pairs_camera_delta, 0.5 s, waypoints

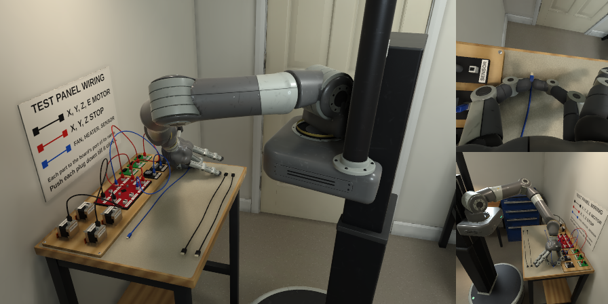R -149 57 1403, 25 46 85, 96 -1 -28, 0, tips 0 -13 159, 30 124 158, 0 10 161, -30 124 158. Base. Camera 694, -1 -89 -45

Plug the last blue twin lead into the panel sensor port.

position x=+0 y=+1 z=+0 rotation rx=+0.1 ry=-0.1 rz=+0.3 grip=-1 thumb thumb_x=+0 thumb_y=+2 thumb_z=-2 index index_x=+0 index_y=-6 index_z=+5 middle middle_x=+0 middle_y=-5 middle_z=-3 ring ring_x=+0 ring_y=-6 ring_z=+5 | base forward=+0 left=+0 turn_left=+0.0
